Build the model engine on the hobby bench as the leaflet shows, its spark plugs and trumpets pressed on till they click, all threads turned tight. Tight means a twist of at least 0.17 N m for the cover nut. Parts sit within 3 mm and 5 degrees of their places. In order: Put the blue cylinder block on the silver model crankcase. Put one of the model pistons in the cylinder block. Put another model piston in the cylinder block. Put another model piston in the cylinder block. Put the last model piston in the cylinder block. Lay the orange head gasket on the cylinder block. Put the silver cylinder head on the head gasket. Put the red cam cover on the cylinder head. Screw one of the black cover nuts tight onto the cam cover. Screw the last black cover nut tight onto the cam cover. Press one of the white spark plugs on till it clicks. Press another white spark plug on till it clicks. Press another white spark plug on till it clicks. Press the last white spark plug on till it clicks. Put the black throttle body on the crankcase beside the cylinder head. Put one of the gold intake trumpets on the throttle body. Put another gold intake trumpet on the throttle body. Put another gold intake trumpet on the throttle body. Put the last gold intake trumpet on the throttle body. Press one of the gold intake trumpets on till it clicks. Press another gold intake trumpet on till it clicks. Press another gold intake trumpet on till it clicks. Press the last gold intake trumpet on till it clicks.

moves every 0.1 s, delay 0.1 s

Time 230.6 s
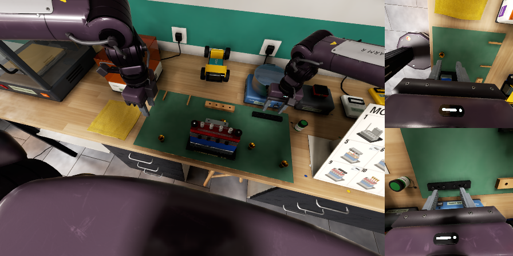C559 R589635352500600500403500522054e603538283 L467607331500600500524500597035e402520299

R499499499
hold
hold
hold
R500505498500501500500
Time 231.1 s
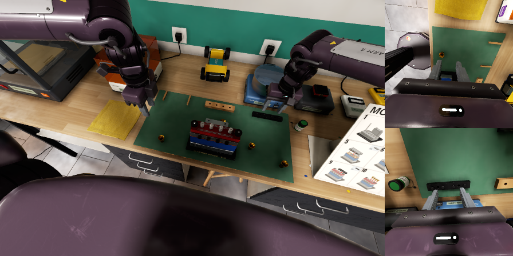C559 R589635352500600500403500522054e603538283 L467607331500600500524500597035e402520299

R501511498
R501514499500501500500
R501514500
R500512499
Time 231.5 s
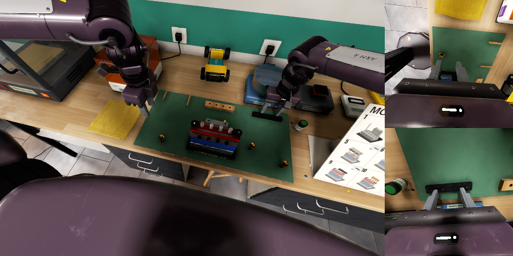C559 R589641352500600500403500524054e602542284 L467607331500600500524500597035e402520299

R500508498
R500504498
R500502499
hold
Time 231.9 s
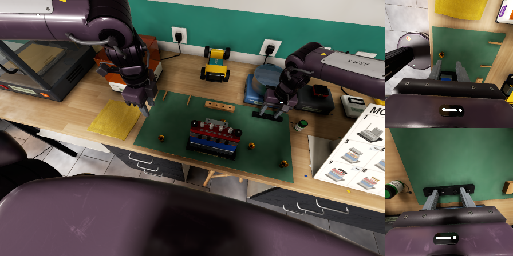C559 R589644352500600500403500524054e602543284 L467607331500600500524500597035e402520299

hold
R500499498500500500476
hold
hold
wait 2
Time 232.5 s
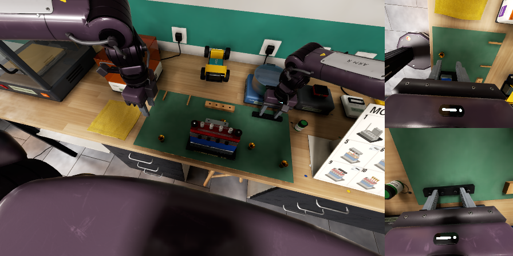C559 R589644352500600500403500524050e602543284 L467607331500600500524500597035e402520299

hold
hold
hold
R500491499
R498482498
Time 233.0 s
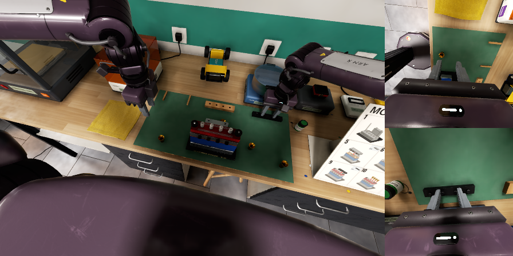C559 R589644352500600500403500524040e602543284 L467607331500600500524500597035e402520299

R490469495e498482499
R479460491
R466455487
R456458484
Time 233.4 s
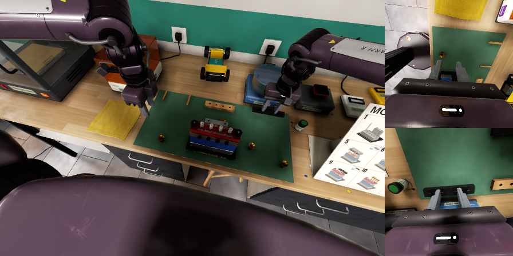C559 R583629350500600501403500524040e604533281 L467606331500600500524500597035e402520299

R451467483
R450477482e484483506
R450488482e480483508
R450496482e480492510
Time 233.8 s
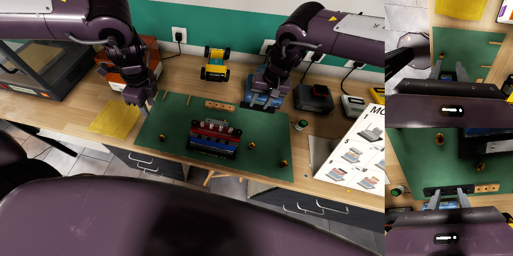C559 R562616343500600500403500524040e599525283 L467606331500600500524500597035e402520299

R450499482e480500512
R451500482e479501512
R453500483
R457499484
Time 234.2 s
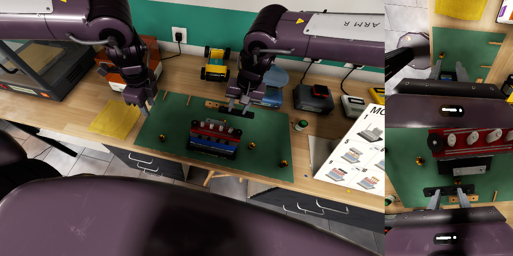C559 R540616335500600500403500524040e590525287 L467607331500600500524500597035e402520299

R469499488500501500500
R482500492
R492503496
R498506498
